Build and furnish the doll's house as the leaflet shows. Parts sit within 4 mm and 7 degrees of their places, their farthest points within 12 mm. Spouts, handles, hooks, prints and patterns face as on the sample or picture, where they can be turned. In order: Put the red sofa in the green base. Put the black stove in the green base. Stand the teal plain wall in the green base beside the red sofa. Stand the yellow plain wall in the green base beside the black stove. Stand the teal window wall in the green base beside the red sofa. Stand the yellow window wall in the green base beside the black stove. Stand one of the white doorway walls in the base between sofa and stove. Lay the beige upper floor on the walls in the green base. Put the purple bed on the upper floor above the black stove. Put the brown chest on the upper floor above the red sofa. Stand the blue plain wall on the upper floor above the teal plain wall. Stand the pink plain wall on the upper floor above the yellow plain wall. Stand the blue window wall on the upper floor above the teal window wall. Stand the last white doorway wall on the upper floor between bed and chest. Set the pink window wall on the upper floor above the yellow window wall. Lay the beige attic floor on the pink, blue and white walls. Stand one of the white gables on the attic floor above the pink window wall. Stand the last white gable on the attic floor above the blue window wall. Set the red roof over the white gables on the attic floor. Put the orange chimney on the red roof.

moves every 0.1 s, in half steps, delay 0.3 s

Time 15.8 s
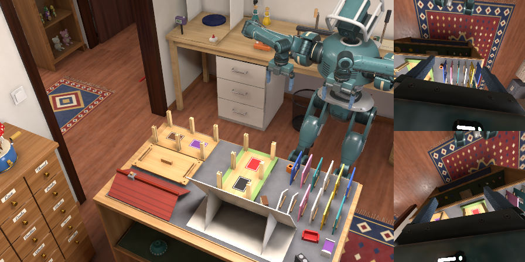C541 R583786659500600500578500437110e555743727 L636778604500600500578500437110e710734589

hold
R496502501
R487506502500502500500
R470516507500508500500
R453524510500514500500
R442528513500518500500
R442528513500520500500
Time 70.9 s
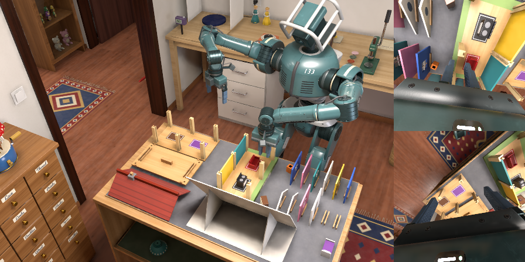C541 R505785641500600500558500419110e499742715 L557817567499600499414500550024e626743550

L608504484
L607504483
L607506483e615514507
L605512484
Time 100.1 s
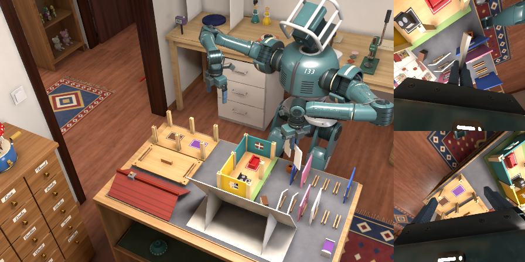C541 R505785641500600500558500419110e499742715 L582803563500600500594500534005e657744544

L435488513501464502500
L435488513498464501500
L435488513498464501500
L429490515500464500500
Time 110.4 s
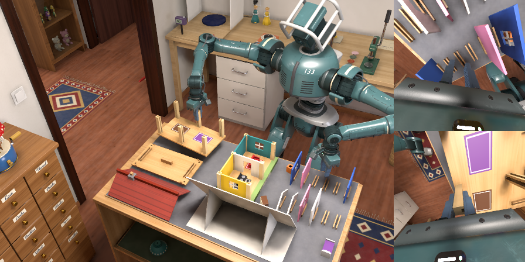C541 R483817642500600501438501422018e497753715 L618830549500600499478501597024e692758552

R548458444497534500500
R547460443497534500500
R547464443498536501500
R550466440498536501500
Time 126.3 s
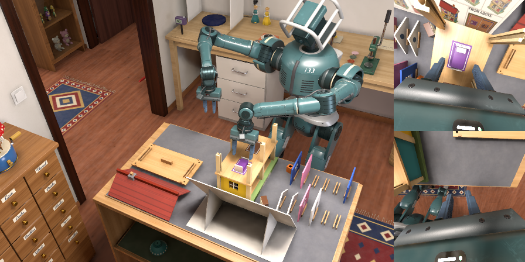C541 R496799633500600500403500525030e498740707 L529807559491598481412501547066e608742560

R500466500e499460498 L500466500e500462500
R500482500 L500482500
hold
hold
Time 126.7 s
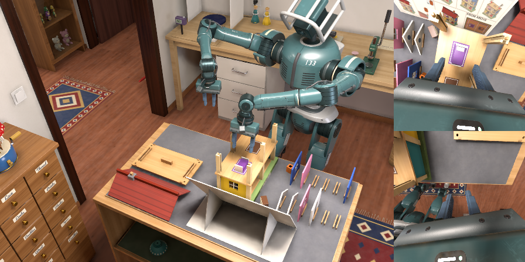C541 R496789633500600500403500525030e498730707 L529797559491598481412501547066e608731561

hold
hold
hold
B500497506
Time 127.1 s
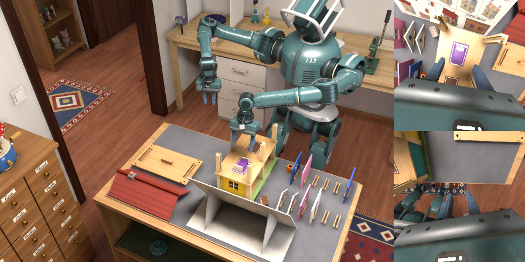C541 R496788633500600500403500525030e498727707 L529796559492598481412501547066e608729561

B500490519
B500482535
B500476548
B500471556
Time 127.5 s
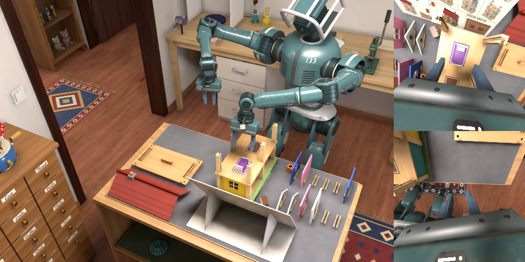C541 R496788632500600500403500524030e498727707 L530796558492598481411501546066e608729561

B501470559
B501471556
B500476548
B500482535
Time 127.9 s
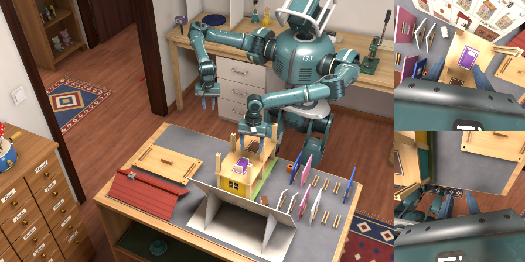C541 R495788621500600500400500509030e487727697 L539796553494598480405501532066e616729566

B500491519
B500496505
B501494498
B501486496
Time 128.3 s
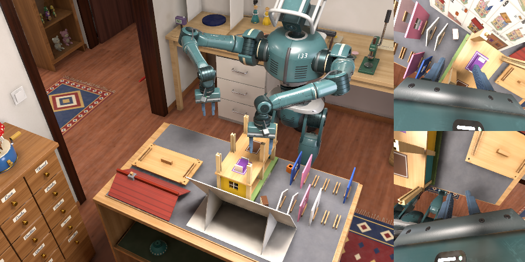C541 R495788611500600500400500496030e476727684 L548796550497598480402501519066e622729574

B502478495
B502472494
B503469494
B503468493
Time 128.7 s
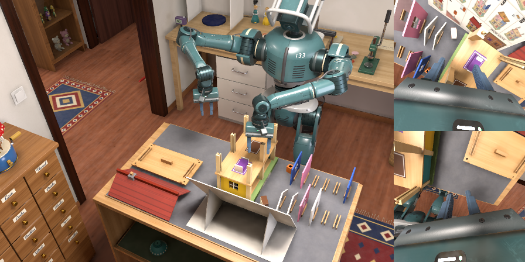C541 R491788613500600500400500497030e472727684 L544796551497598480402501520066e620729575

B503468493
B502471494
B502475495
B502481496
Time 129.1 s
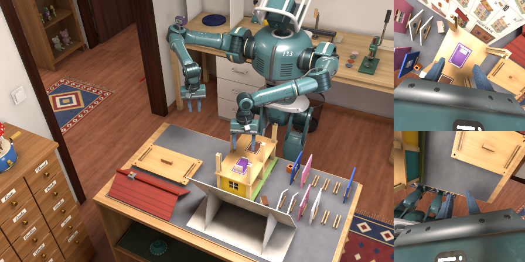C541 R477788621500600500400500499030e460727692 L528796558497598480402501522066e606729580

B501488498
hold
hold
hold
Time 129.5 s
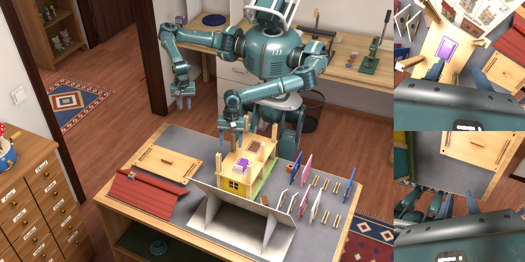C541 R466788626500600500400500500030e450727699 L517796563497598480403501523066e593729584

hold
hold
hold
hold
